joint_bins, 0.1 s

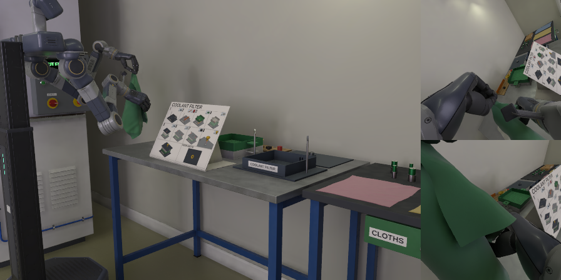R joints 8 32 -51 107 -23 -97 112, 547 -66 1091, 62 35 -70, 49 -87 0, 9, tips 15 35 125, 21 59 125, 4 58 125, -12 59 122, -27 61 110. L joints 4 63 -25 102 46 -90 4, 509 -36 1277, 27 -32 -91, -59 69 -42, 0, tips 17 -46 120, 22 -52 126, 5 -42 123, -12 -47 122, -27 -49 109. Torso joints 682. Base. Camera -669 -1868 1270, 68 71 -17, 72 -69 -1

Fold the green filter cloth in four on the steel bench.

132 125 128 129 130 134 124 23 128 128 128 128 128 128 128 128 128 128 128 128 128 128 128 128 128 128 128 128 128 128 0 128 128 128 128 128 128 128 128 128 128 128 128 128 128 128 128 128 128 128
